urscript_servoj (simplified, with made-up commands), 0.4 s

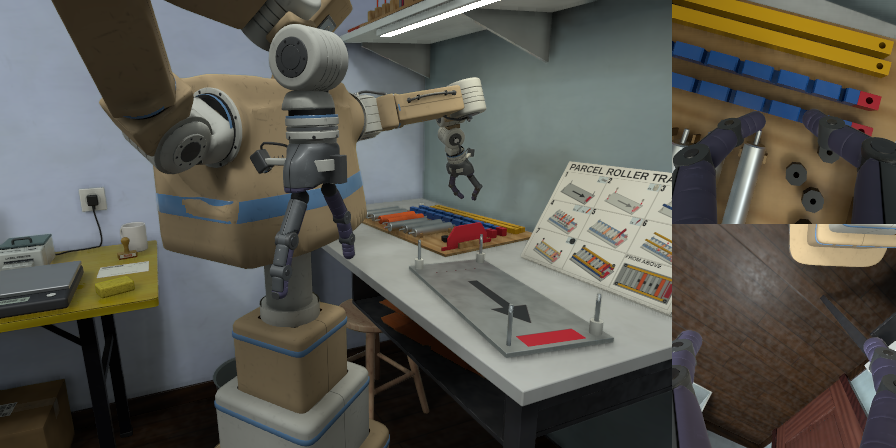R joints 148 43 -122 138 -66 34 91, 269 -275 246, 0 0 -100, 0 100 0, 126, tips 0 -74 146, 0 74 147. L joints 104 44 95 84 60 -13 -53, 143 811 131, 12 47 -88, 97 -24 0, 29, tips 0 23 145, 0 -23 146. Torso joints 492. Base. Camera 566 -708 428, -51 82 -24, 85 52 -3
right: servoj([2.5915, 0.7478, -2.1334, 2.4148, -1.1576, 0.5861, 1.5877])
right: rq_move(0)
right: set_thumb([0.000, -0.074, 0.146])
right: set_index([0.000, 0.074, 0.147])
left: servoj([1.8141, 0.7708, 1.6610, 1.4668, 1.0420, -0.2238, -0.9209])
left: rq_move(196)
left: set_thumb([0.000, 0.023, 0.145])
left: set_index([0.000, -0.023, 0.146])
set_torso([0.492])
set_base([0.000, 0.000, 0.0000])

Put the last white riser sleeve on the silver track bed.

right: servoj([2.5908, 0.7487, -2.1347, 2.4133, -1.1584, 0.5850, 1.5848])
left: servoj([1.8141, 0.7685, 1.6606, 1.4690, 1.0419, -0.2239, -0.9207])
left: set_index([0.000, -0.022, 0.146])
set_base([-0.052, 0.086, 0.0528])
